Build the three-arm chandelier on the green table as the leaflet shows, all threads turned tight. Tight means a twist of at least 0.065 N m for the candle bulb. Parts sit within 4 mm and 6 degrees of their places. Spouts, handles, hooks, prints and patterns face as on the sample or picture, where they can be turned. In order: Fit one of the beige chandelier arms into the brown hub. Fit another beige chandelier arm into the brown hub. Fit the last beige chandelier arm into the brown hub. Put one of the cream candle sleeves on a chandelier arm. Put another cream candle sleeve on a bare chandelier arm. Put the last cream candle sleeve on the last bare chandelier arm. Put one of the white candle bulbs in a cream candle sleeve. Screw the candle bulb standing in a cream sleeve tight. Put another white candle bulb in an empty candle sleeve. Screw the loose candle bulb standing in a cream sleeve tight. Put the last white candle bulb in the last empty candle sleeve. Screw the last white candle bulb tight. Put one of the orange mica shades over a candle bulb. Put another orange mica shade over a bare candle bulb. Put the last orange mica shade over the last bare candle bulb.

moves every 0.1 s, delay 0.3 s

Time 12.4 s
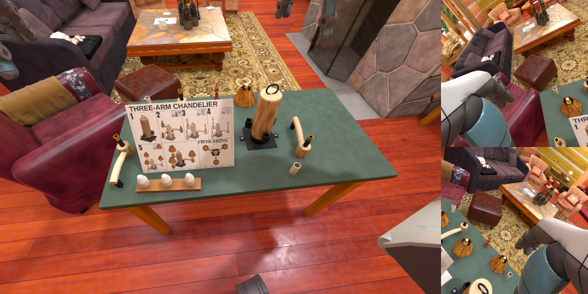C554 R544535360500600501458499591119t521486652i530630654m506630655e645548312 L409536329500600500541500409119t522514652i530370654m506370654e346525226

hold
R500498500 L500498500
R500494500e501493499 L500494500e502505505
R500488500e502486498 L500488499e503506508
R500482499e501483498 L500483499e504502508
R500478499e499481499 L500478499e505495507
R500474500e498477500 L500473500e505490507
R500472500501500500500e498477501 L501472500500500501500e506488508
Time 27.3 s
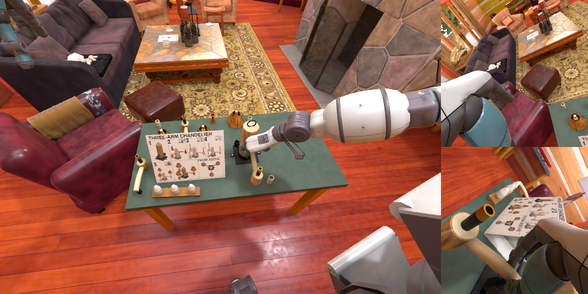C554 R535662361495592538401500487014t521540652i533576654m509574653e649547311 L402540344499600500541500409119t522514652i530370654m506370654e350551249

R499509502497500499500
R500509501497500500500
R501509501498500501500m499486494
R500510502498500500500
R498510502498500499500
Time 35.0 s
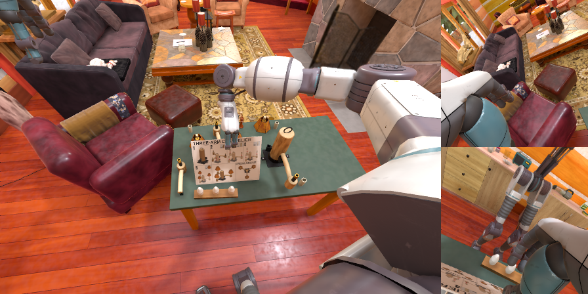C554 R511646365501600500498500400033t521531653i534585655m509585654e603570347 L397544354500600500541500409119t522514652i530370654m506370654e357566262

hold
hold
hold
hold
hold
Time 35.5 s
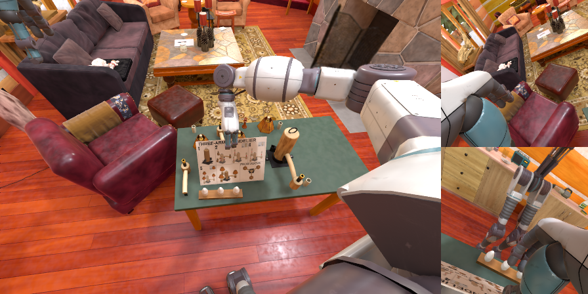C554 R511646365501600500498500400033t521531653i534585655m509585654e603570347 L397543354500600500541500409119t522514652i530370654m506370654e357566262

R494504497500496501500t500497500i500502499m500503500
R489508493500490503500
R481513489500483504500i500502500
R474516485499478505500
R467521482498473507500
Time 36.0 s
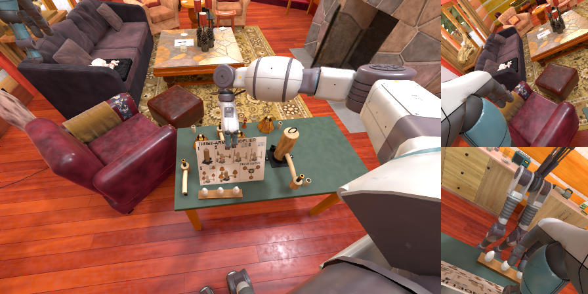C554 R509647365499600500502500400036t521530653i534586654m509586654e601572348 L397543354500600500541500409119t522514652i530370654m506370654e357566262

R463524479497470508500
R461525478497468508500
R461524479496467507500
R461525479495467506500e448512506
R460526479495468506500e444501508
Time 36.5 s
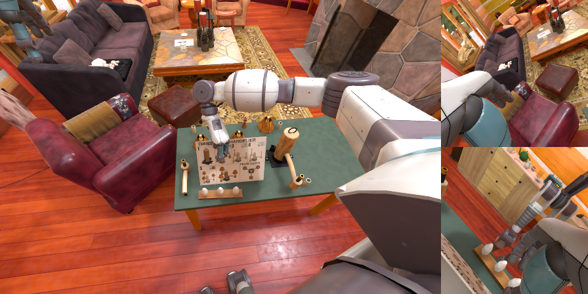C554 R495656357490599494542499409038t521529653i534587655m509588654e586578351 L397543354500600500541500409119t522514652i530370654m506370654e357566262

R460527480494468506500e441498507
R460527480493467505500e437496505
R461529479493467503500e435500500
R463529482493469503500e434496496
R470529485494472502500e443500491
